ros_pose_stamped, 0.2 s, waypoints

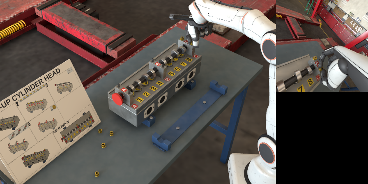R 326 -583 185, 0 0 -100, -12 -99 0, 0, tips 13 54 154, 36 74 156, 9 63 99, -14 59 88, -30 58 79. Base. Camera 478 805 1178, 5 -73 -68, -100 -7 0
pose: {position: {x: 0.3260, y: -0.5826, z: 0.1847}, orientation: {x: -0.998, y: 0.060, z: 0.001, w: 0.002}}
gripper: {position: 0.0000}
thumb: {thumb_x: 0.0130, thumb_y: 0.0540, thumb_z: 0.1543}
index: {index_x: 0.0361, index_y: 0.0737, index_z: 0.1561}
middle: {middle_x: 0.0090, middle_y: 0.0634, middle_z: 0.0988}
ring: {ring_x: -0.0137, ring_y: 0.0593, ring_z: 0.0882}
little: {little_x: -0.0305, little_y: 0.0579, little_z: 0.0794}
base: {forward: 0.0000, left: 0.0000, turn_left: 0.000}

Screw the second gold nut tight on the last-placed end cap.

pose: {position: {x: 0.3259, y: -0.5827, z: 0.1847}, orientation: {x: -0.998, y: 0.060, z: 0.001, w: 0.002}}
thumb: {thumb_x: 0.0187, thumb_y: 0.0583, thumb_z: 0.1529}
index: {index_x: 0.0333, index_y: 0.0688, index_z: 0.1537}
middle: {middle_x: 0.0090, middle_y: 0.0633, middle_z: 0.0979}
ring: {ring_x: -0.0138, ring_y: 0.0593, ring_z: 0.0884}
little: {little_x: -0.0303, little_y: 0.0579, little_z: 0.0789}
base: {forward: -0.0002, left: 0.0000, turn_left: 0.000}
